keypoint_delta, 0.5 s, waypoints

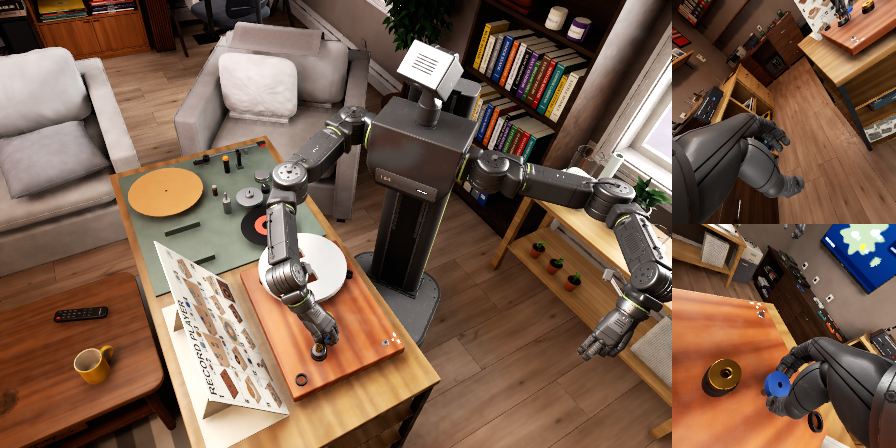R 26 979 549, 0 100 -1, 85 -1 -53, 30, tips 12 18 104, 20 60 105, 5 61 105, -9 36 47, -18 35 43. L 640 892 493, 0 100 0, 73 0 68, 43, tips 12 -12 104, 20 -67 105, 5 -67 105, -8 -34 56, -18 -33 50. Base. Camera 1067, 4 73 69, 100 -6 0

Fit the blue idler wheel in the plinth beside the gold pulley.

R501506500511500492485500508t500509498i500497500m500495498r500500500l501499501 L499499500504501503497501497t500500500m500500500r500500500l500500500 B500500501
